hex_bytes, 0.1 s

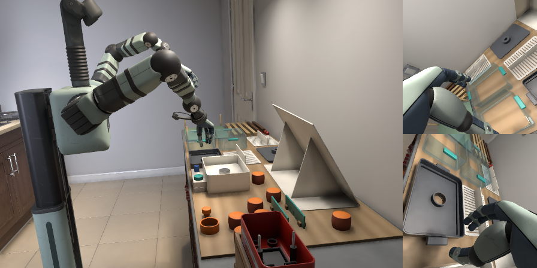R -4 328 1220, 0 100 0, 53 1 85, 39, tips 12 14 105, 20 65 105, 5 65 105, -9 33 55. L -79 112 1485, 0 100 0, -97 0 -26, 81, tips 13 11 103, 20 -89 104, 6 -89 105, -8 -33 56. Base. Camera 462, -1 23 97, 100 6 0

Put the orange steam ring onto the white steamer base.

7FE7FC7FF80080080082A8008008008008008008008008008008008008058027FE80080080000080080080080080080080080080080080080086795B786
